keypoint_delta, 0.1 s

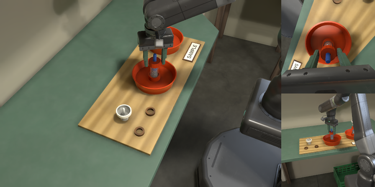R 38 614 694, 0 100 0, -99 0 -16, 50. Camera 721, -1 75 66, 100 2 0

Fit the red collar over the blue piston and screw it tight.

R500500500487499529512500470
